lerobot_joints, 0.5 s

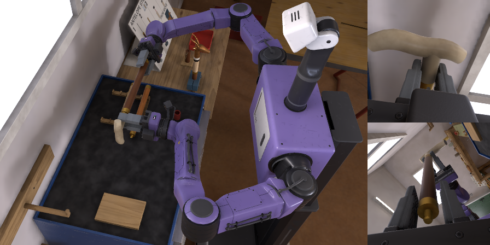R joints 78 77 94 94 161 74 -2, 528 -253 229, 20 98 1, -45 10 -89, 35. L joints 98 28 74 118 -29 93 -14, 577 -8 232, 98 -20 -2, 2 0 100, 25. Torso joints 833. Base. Camera 428 750 1237, -4 -60 -80, -100 -1 6
{"right_j1.pos": 77.8, "right_j2.pos": 77.3, "right_j3.pos": 94.5, "right_j4.pos": 93.7, "right_j5.pos": 160.9, "right_j6.pos": 73.7, "right_j7.pos": -1.7, "right_grip.pos": 38, "left_j1.pos": 97.9, "left_j2.pos": 28.0, "left_j3.pos": 74.0, "left_j4.pos": 118.0, "left_j5.pos": -29.4, "left_j6.pos": 92.9, "left_j7.pos": -13.7, "left_grip.pos": 26, "t1.pos": 833.0, "forward.pos": 0.0, "left.pos": 0.0, "turn_left.pos": 0.0}

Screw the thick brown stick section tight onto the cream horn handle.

{"right_j1.pos": 67.6, "right_j2.pos": 76.9, "right_j3.pos": 106.1, "right_j4.pos": 93.6, "right_j5.pos": 158.0, "right_j6.pos": 73.9, "right_j7.pos": -80.3, "right_grip.pos": 38, "left_j1.pos": 97.8, "left_j2.pos": 28.0, "left_j3.pos": 74.1, "left_j4.pos": 118.1, "left_j5.pos": -29.6, "left_j6.pos": 93.0, "left_j7.pos": -13.5, "left_grip.pos": 16, "t1.pos": 833.4, "forward.pos": -0.1, "left.pos": 0.0, "turn_left.pos": 0.0}
